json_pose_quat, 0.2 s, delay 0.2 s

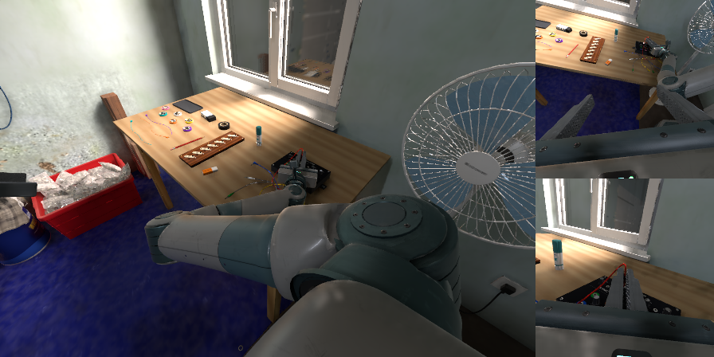R 431 -694 79, 42 -90 -7, -91 -42 0, 6. L 663 -10 295, -11 -81 -57, -95 -8 30, 128. Camera 107 -66 584, 46 -58 -67, -78 -62 0
{"right": {"position": [0.431, -0.694, 0.079], "rotation": [0.367, 0.617, -0.392, 0.575], "gripper": 0.006}, "left": {"position": [0.663, -0.010, 0.295], "rotation": [0.400, 0.697, -0.547, 0.233], "gripper": 0.128}}

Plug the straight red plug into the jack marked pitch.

{"right": {"position": [0.432, -0.694, 0.072], "gripper": 0.000}, "left": {"rotation": [0.400, 0.697, -0.548, 0.234]}}
